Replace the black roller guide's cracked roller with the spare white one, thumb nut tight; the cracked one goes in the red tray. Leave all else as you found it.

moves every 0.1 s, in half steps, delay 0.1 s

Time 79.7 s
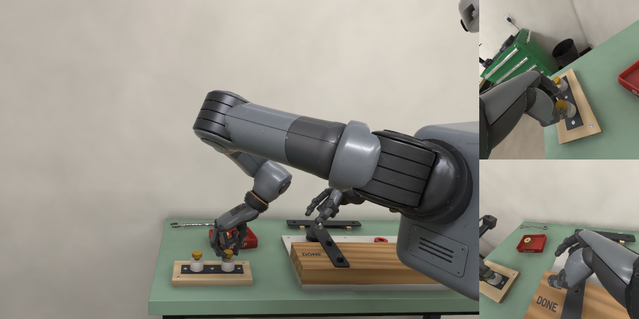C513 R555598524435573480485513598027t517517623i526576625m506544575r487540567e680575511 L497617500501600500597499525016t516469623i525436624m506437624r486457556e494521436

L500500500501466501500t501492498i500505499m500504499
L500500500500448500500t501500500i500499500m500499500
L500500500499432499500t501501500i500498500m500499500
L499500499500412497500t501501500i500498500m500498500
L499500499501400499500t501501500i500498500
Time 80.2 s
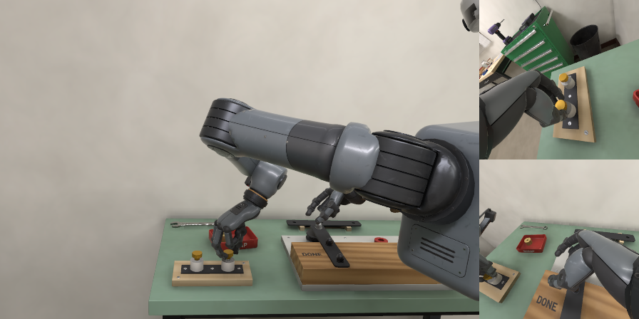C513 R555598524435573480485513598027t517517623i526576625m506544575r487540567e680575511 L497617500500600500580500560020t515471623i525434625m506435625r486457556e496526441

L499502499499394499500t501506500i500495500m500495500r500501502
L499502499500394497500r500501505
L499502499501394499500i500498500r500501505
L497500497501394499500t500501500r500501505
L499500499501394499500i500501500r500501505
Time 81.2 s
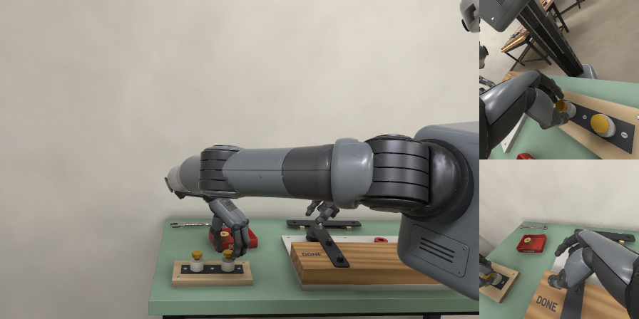C513 R555598524435573480485513598027t517517623i526576625m506544575r487540567e680575511 L497617499500600500411500546030t517477623i526430625m506430625r487459566e493545435

L500498497501392499500
L500498497503394500500
L503498497503394500500
L504498499503394500500t500497500i500502500m500504499
L504500499503398500500t500495500i500504500m500506499
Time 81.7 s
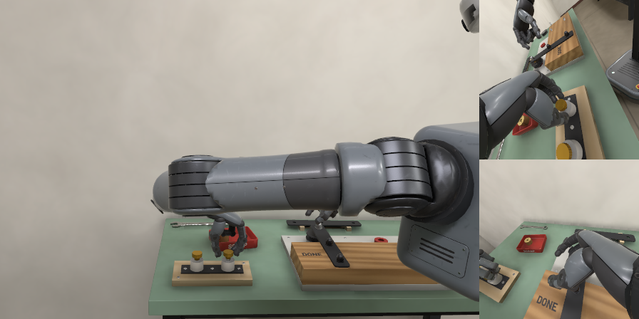C513 R555598524435573480485513598027t517517623i526576625m506544575r487540567e680575511 L497617499500600499420499440030t517477623i526430625m506430625r487459566e484541404

L506500500504406499500i500504500
L506498500504424499500t500496500i500499500m500505500
L504498499501448499500t500496500m500499500
L503500500500486500500t500496499i500503499m500502499
L500500500500522500500t503475491i499515496m500512495r500500498
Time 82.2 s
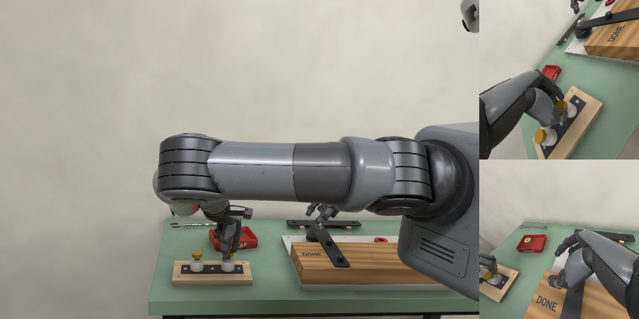C513 R555598524435573480485513598027t517517623i526576625m506544575r487540567e680575511 L497617499500600500476500403022t517471624i526431625m506435625r487459566e484532397

L500500500500548500500t506458477i498525491m500522489r500500497
L500500500500568500500t505462481i498520493m500519491
L500500500499586501500t506459477i498522491m500521489r500500497
L500500500500598503500t507456473i498525490m500524488r500500497
L500500500500606503500t508454471i498526489m500525487e511524583
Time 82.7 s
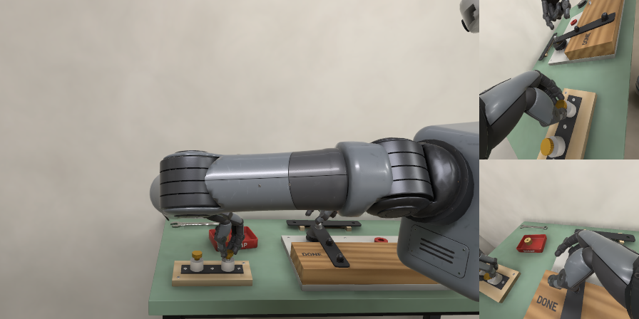C513 R555598524435573480485513598027t517517623i526576625m506544575r487540567e680575511 L497617499500600500433500426015t517468622i525435624m506436624r487459563e484540402

L500500500500606503500t507458475i498524490m500523488r500500497
L501500501499606501500t507463480i498521492m500520490
L501500501499606504500t506468485i499517494m500517492r500499497
L503502500499606504500t505473488i499515495m500514493
L503502500499606504500t505476490i499513496m500513494r500499498
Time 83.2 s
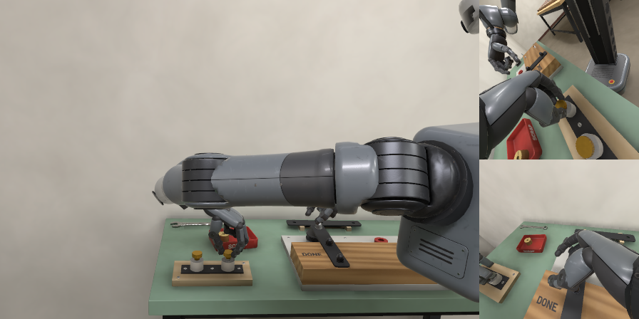C513 R555598524435573480485513598027t517517623i526576625m506544575r487540567e680575511 L496617499501600501403501526015t516468623i525435624m506436624r487459558e492545431

L503502500499606504500t504477491i499511497m500511495r500499498
L501502499500606506500
L501502499500608506500t504470487i499514495m500513494
L501502499499608504500t505466484i499517494m500516493
L501502499499606504500t505464482i499518493m500516492
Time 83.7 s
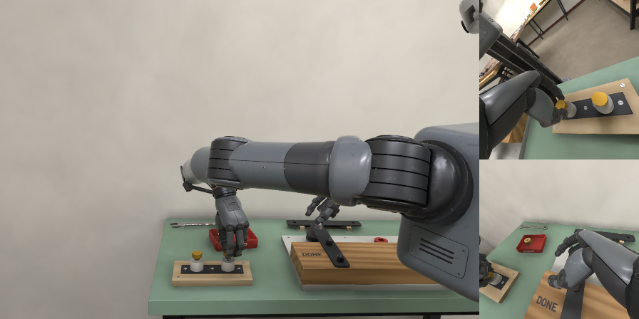C513 R555598524435573480485513598027t517517623i526576625m506544575r487540567e680575511 L497617500501600501471500596016t517469623i525436624m506437623r486457556e499539445

L501502499500606506500t505460480i498521492m500519491
L501502499501606504500e491450494
L501502499500606503500t505461481i498521493
L501502499500602503500t505463482i498520493m500518492
L501502499500594503500t504472488i499515495m500514494
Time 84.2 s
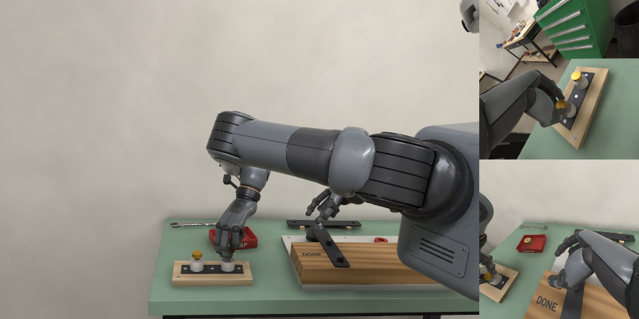C513 R555598524435573480485513598027t517517623i526576625m506544575r487540567e680575511 L497617500501600500557500582015t517468623i525436624m506437623r486457556e498530444

L500502497501578501500t501490497i500505498m500505498
L500502497501554501500t500501500i500500499m500500499
L500502500501516501500t500501500i500499500m500499500
L499502501501480499500t499501500i500499500m500498500
L499502501501452499500t499502500i500498500m500498500
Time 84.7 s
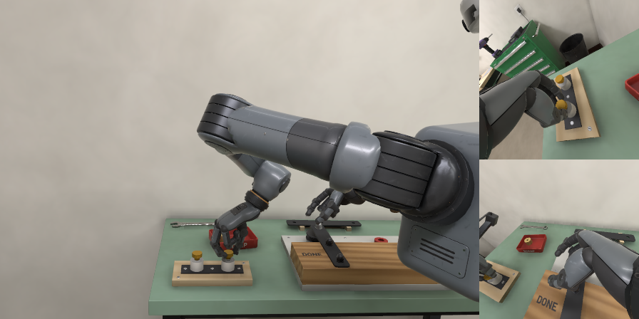C513 R555598524435573480485513598027t517517623i526576625m506544575r487540567e680575511 L497617500500600499591500541020t517471623i525434624m506435624r486457556e495524439

L499500501500434500500t500505500i500496500m500495500r500501502
L497500500500414500500t500506500i501494500m500495500r500501505
L497500500501402499500t500504501i500496501m500496501r500503506
L497502497501396499500i500499501m500499501r500502506
L497500497501396499500i500502500r500501505
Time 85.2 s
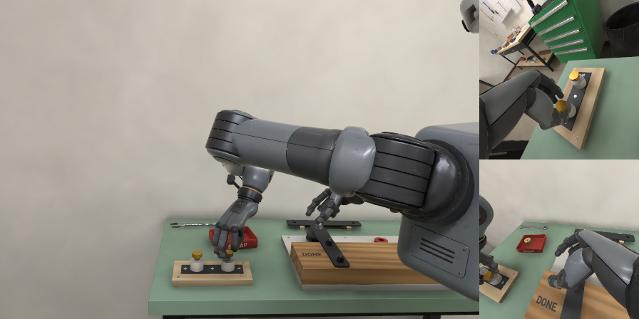C513 R555598524435573480485513598027t517517623i526576625m506544575r487540567e680575511 L497617500500600500537500593031t516477623i526428625m506430624r487460561e499534445

L499500499500396497500r500500504
L497500497500396497500
L497500497501396499500
L497500497500396500500
L499500499501396499500
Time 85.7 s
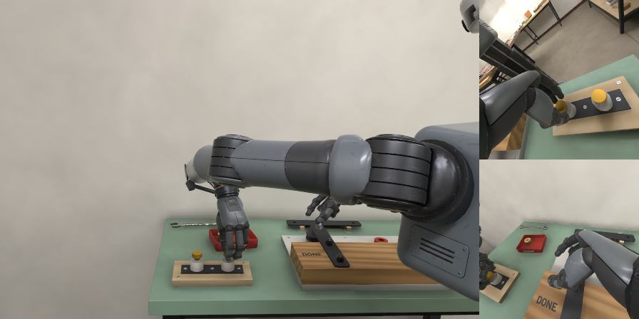C513 R555598524435573480485513598027t517517623i526576625m506544575r487540567e680575511 L497617500500600500450500587030t516477624i526430624m506430625r487460566e498542443

L500500497501396499500r500500501
L499498496501396499500e458502417
L500498497501396499500
L501498499503394500500
L501500499503394500500
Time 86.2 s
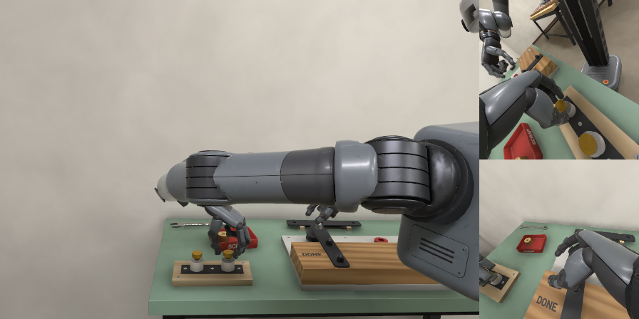C513 R555598524435573480485513598027t517517623i526576625m506544575r487540567e680575511 L497617499500600499400500494030t516477624i526430624m506430625r487460567e487545418

L503498497504396499500
L504498499504398499500t500496500i500502501m500503500
L504498499503400500500t500494500i500504501m500505500
L504498499503408500500t500494500i500505500m500505500
L504498501503426500500t500495500i500502500m500505500
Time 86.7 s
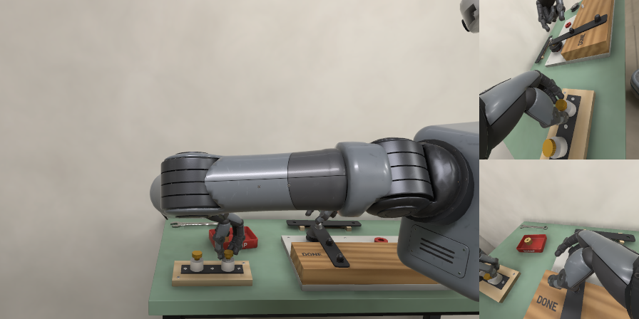C513 R555598524435573480485513598027t517517623i526576625m506544575r487540567e680575511 L497617499499600499449499414024t516473624i525432625m506433625r487460567e484536398

L504500501501446499500t502487496i499508497m500506497r500499499
L503500500501470499500t504471488i499516495m500513494r500500497
Lt506463482i498520493m500516492
Lt505470487i499516495m500512495r500500497
Lt506467484i498519493m500514493r500500497
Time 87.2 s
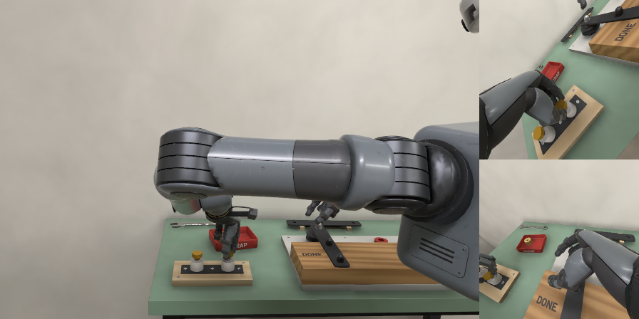C513 R555598524435573480485513598027t517517623i526576625m506544575r487540567e680575511 L497618499500600500481500402016t515468623i525434624m506436624r487460565e484531397

L501498501500504500500t505474489i499516495m500511495r500500497
L501498501500516500500t506472488m500512495r500500497
L501498501500532500500t506471487i499517494r500500497
L501498499499550501500t505477491i499514495m500509496
L501498499499566501500t504477491r500499497
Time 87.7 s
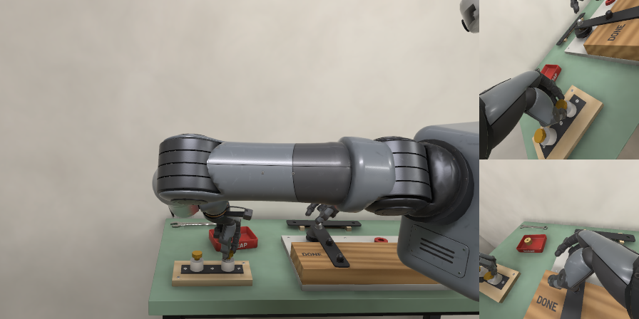C513 R555598524435573480485513598027t517517623i526576625m506544575r487540567e680575511 L497617499500600500469500405016t516468623i525434625m506437624r487460560e484534397

L500498500499584501500t504475490i499515495m500510496
L501498499499600501500t504472488i499517494m500511495
L501498499500604503500t505470487i499518494m500512495r500499499
L501500499499606501500t505470486m500513494
L501500499499606501500r500498499
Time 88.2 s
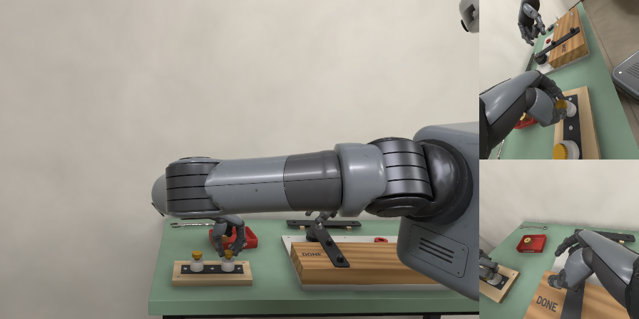C513 R555598524435573480485513598027t517517623i526576625m506544575r487540567e680575511 L497618499500600501406500467016t516468623i525434624m506437624r487458557e486545416

L501500499499606504500
L501500499499606504500
L501500499499606504500t506468485i498519493
L500500497499606504500t506466484m500513494
L500500497499606504500
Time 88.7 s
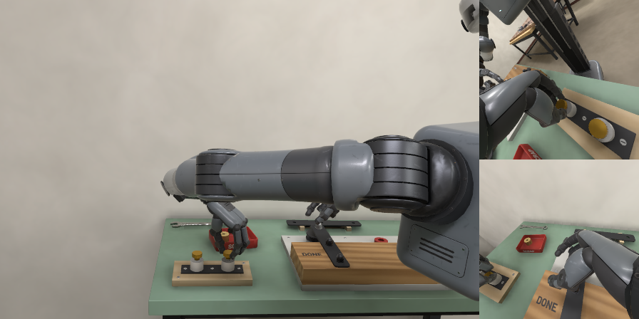C513 R555598524435573480485513598027t517517623i526576625m506544575r487540567e680575511 L497617500501600501416501554016t516469623i525435624m506437623r486457556e494545436

L500500497500606506500m500512495
L500500497500606506500t505467485e513460527
L500500497500606506500
L499500499500608506500t505468486i499518494m500511495
L499500499501608504500
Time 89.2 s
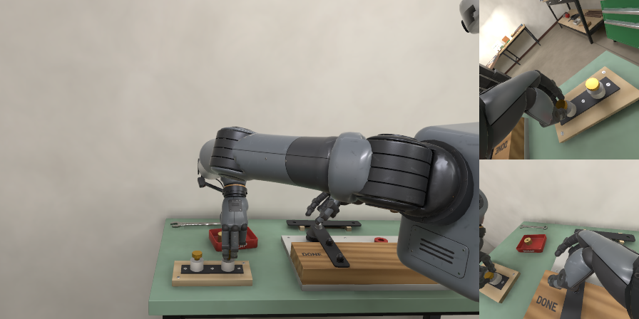C513 R555598524435573480485513598027t517517623i526576625m506544575r487540567e680575511 L497617500501600500500500600016t516469623i525435624m506438623r486457556e500537446

L499500499500606503500t505470487m500510496
L499500499500600503500
L499500499500592503500t504477491i499513496m500507497
L500500500501574501500t501492498i500504499m500503499
L499500501500550500500t500501500i500499500m500499500
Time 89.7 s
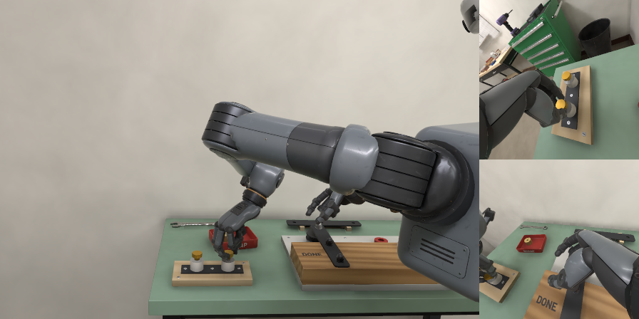C513 R555598524435573480485513598027t517517623i526576625m506544575r487540567e680575511 L497617500500600500587500550016t517469623i525434624m506437623r486457556e495524439

L499500501500514500500i500499500m500499500
L499500501500478500500t500501500i500498500m500498500
L499500501500450500500t500501500i500498500m500498500
L499500501501432499500t500503500i500496500m500496500
L499502499500414497500i500498500m500496500
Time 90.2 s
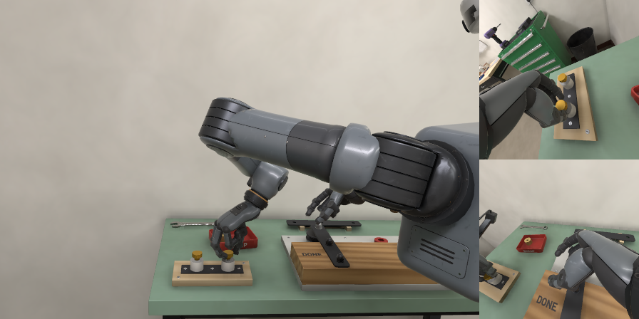C513 R555598524435573480485513598027t517517623i526576625m506544575r487540567e680575511 L497617500500600500580500560022t516472623i525432624m506434624r486457556e496527442

L499500499500402497500i500501500m500498500
L499500499500396497500t500503500i500501500r500501504
L499502499501396499500t501502500m500499500r500501505
L499502499500396500500i500499500m500499501r500501505
L497500497499396499500r500501505
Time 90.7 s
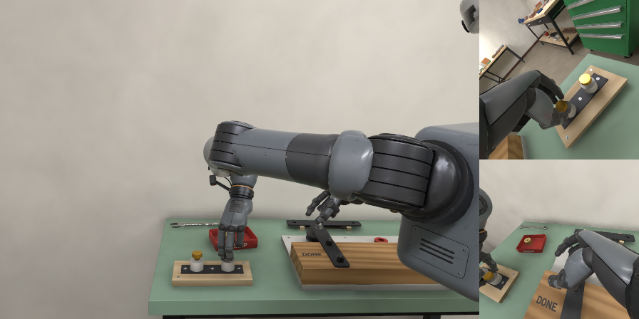C513 R555598524435573480485513598027t517517623i526576625m506544575r487540567e680575511 L497617500500600500498500600028t516476623i526431624m506431624r487458560e500539445

L499500499500396497500r500501505
L497500497501396499500r500501504
L499500496501396499500r500501503
L500498497501396499500e461508431
L500498497501396499500
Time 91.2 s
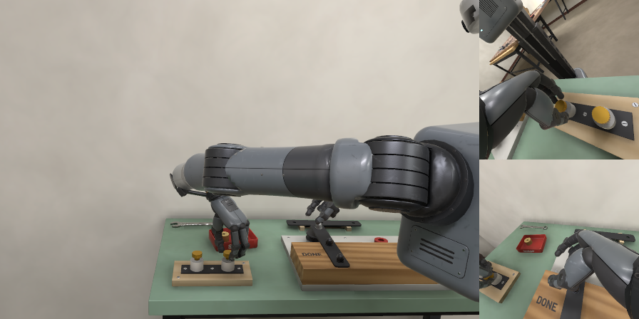C513 R555598524435573480485513598027t517517623i526576625m506544575r487540567e680575511 L497618499500600500415500552029t517476623i526430624m506430625r487459566e493545434

L500498497501394499500
L500500497503394500500
L501498499503396500500
L504498499503396500500
L504498499504398499500t500499500i500502500m500503500
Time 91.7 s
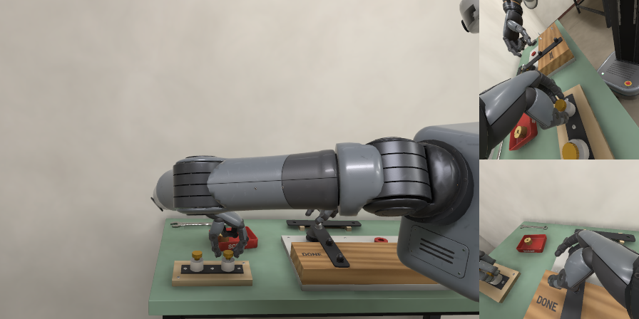C513 R555598524435573480485513598027t517517623i526576625m506544575r487540567e680575511 L497617499499600499411499455029t517476623i526430624m506430625r487460567e485543408

L504498499504402499500t500496500i500504500m500505500
L504498499503408500500m500505500
L506498500503424500500i500499500m500505500
L504500501501448499500t500497501m500500499
L503500500501486499500m500499499
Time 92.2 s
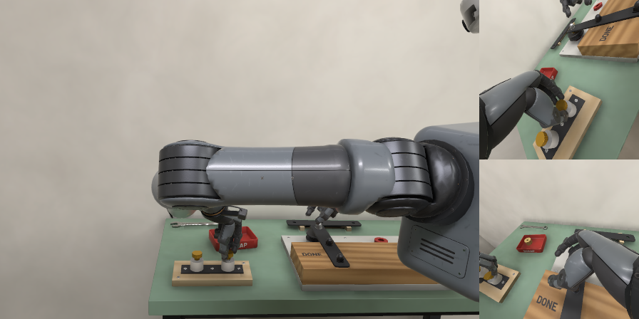C513 R555598524435573480485513598027t517517623i526576625m506544575r487540567e680575511 L497617499499600500473500404022t517473623i525432625m506435625r487460567e484532397

L500500497500522500500t500497500
L499502499499550501500t502481494i499510498m500511497r500500499
L499500501500568500500t504466485i498519495m500519493r500500497
L500500500500586500500t506456473i498525490m500526487
L500500500499598501500t507453469i498525489m500527485r500500497
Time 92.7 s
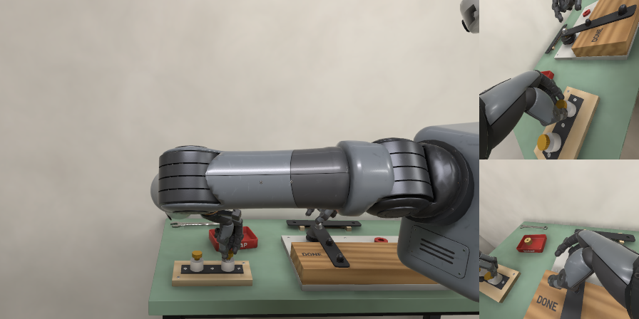C513 R555598524435573480485513598027t517517623i526576625m506544575r487540567e680575511 L497617499500600500440500420016t518467623i525434624m506436624r487460565e484541401

L500500500500604503500t507454470r500500497e511522583
L501500501500606503500t507457474i498523491m500525487r500500497
L501500501497606503500t506461478i498520492m500523489r500500497
L503500500497606503500t505466483i499517494m500520491r500500497
L503502500499606504500t504473488i499513496m500516493
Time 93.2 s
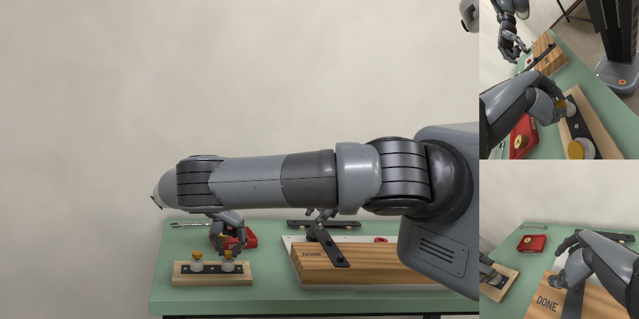C513 R555598524435573480485513598027t517517623i526576625m506544575r487540567e680575511 L496617499501600501400501496015t517467623i525435624m506436624r487460561e488545421

L503502500499606504500t503479492i499509498m500513495r500499497
L501502499499606504500t501482494i499507498m500511496
L501502499499608504500t501483494i500506498m500509496
L501502499500608506500t500483494r500499499
L501502499500606506500t501478491i499508497m500511495r500498499
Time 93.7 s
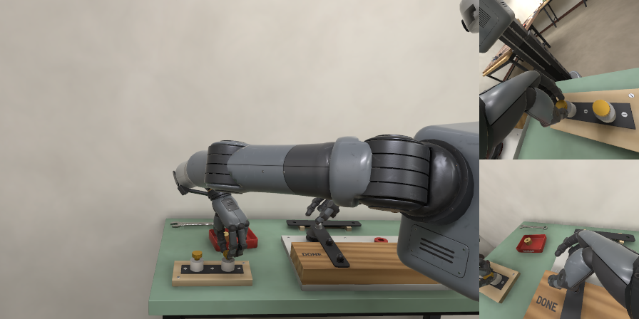C513 R555598524435573480485513598027t517517623i526576625m506544575r487540567e680575511 L497617500502600501452500588016t518469623i525435624m506437624r487459557e499541444

L501502499499606504500t503468486i499513496m500515493
L500502500499606504500t505457476i498520493m500521489
L500500500501608504500t506452471i498523491m500524487
L500500497501608504500t506453471
L500500497500600503500t506456474i498522491m500523488e484452476
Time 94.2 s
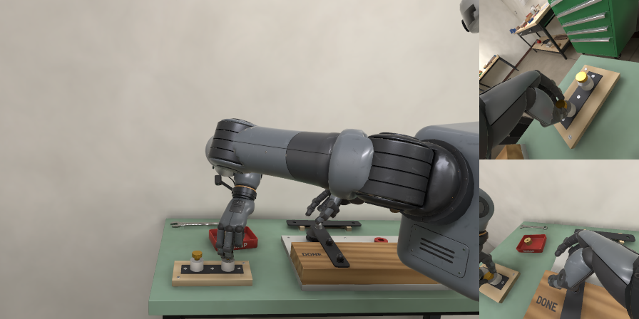C513 R555598524435573480485513598027t517517623i526576625m506544575r487540567e680575511 L497617500501600500549500587015t517468622i525435624m506437624r486457556e498531444

L500500497500594503500t504467484i499516495m500517492
L499500499501576501500t501488497i500505499m500506498
L500500500501554501500t500501500i500499500m500499500
L500500500501530501500t500501500i500499500
Lt500501500i500498500m500499500
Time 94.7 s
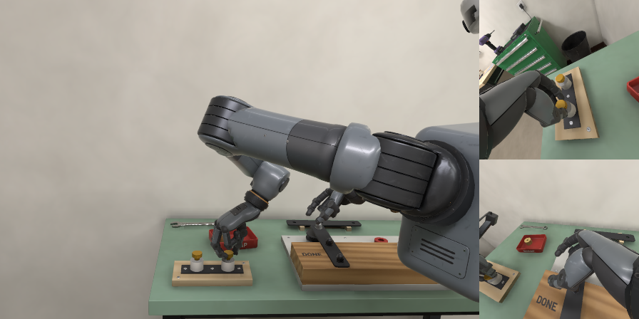C513 R555597523435573480485513598027t517517623i526576625m506544575r487540567e680575511 L497617500500600500594500535018t518470623i525434624m506436624r486457556e494523438

Lt499501500i500498500m500498500
Lt499505500i500495500m500496500r500501502
Lt499506500m500495500r500501505
Li500498500m500496500r500501505
L499502499t500502500i500501500r500501505
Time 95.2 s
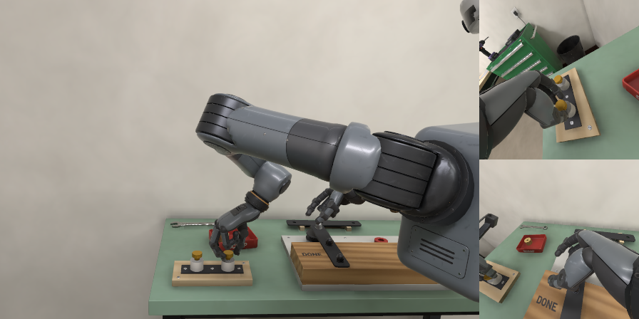C513 R555598524435573480485513598027t517517623i526576625m506544575r487540567e680575511 L497617500500600500594500534027t517474623i526429624m506432624r487458558e494523438

Lr500501505
Lr500501504
L500500500r500501504
hold
hold
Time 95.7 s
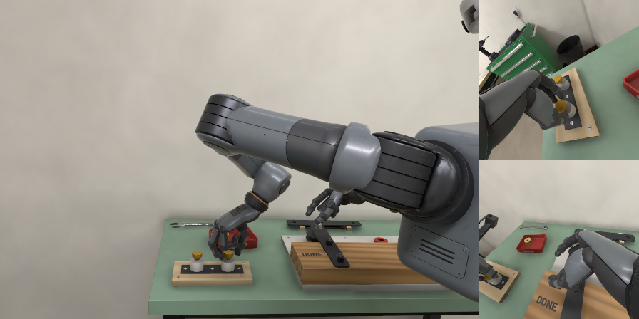C513 R555598524435573480485513598027t517517623i526576625m506544575r487540567e680575511 L497618500500600500594500534030t517477623i526430624m506430624r487459565e494523438

L500498500500484500500
L500498500500468500500
L500500500499450499500
L499502501499434499500
L499502501501416499500
